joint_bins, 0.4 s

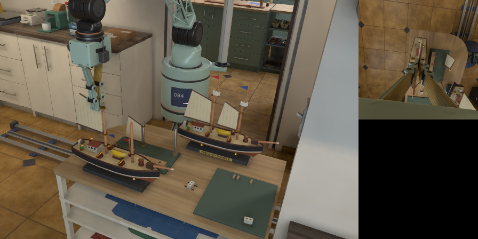R joints 16 36 90 0 53 91, 827 -221 1102, 0 0 -100, -96 28 0, 2. Torso joints 157. Base. Camera 1814 217 1635, -87 -12 -49, -16 99 4

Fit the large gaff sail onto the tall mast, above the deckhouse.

128 129 129 128 126 128 0 128 128 128 128
